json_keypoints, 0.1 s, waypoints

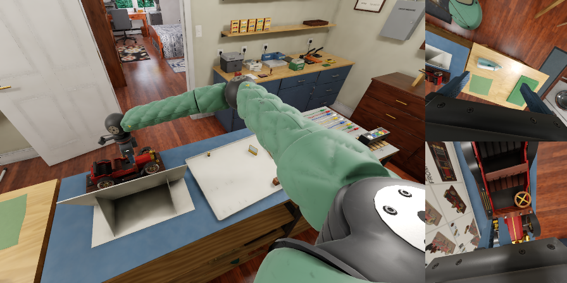R 844 -64 138, 0 0 -100, 99 -13 0, 12. L 468 650 656, 0 0 -100, 0 100 0, 110. Base. Head -34 41. Camera 132 -42 789, 62 -42 -66, -56 -83 1
{"right": {"points": [844.0, -63.8, 258.1, 828.4, -62.4, 138.1, 859.8, -66.4, 138.1]}, "left": {"points": [468.7, 650.0, 776.0, 468.4, 714.8, 655.9, 468.5, 584.8, 656.1]}, "base": [0.0, 0.0, 0.000], "head": [-0.589, 0.721]}

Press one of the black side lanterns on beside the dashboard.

{"right": {"points": [844.8, -63.4, 255.6, 834.9, -62.8, 135.6, 854.8, -65.3, 135.6]}, "left": {"points": [468.9, 650.5, 775.7, 468.8, 715.4, 655.6, 468.7, 585.4, 655.8]}, "base": [0.0, 0.0, -0.001]}
